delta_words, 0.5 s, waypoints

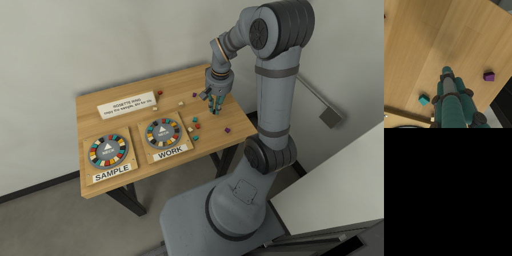R 101 626 524, 2 100 3, 100 -2 1, 17. Base. Head -22 56. Camera 683, 0 83 56, 100 0 0

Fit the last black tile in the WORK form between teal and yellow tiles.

R left 149 up 9 near 32 tipaway 5 cw 1 tipright 3 close 6 B500500500 E500499
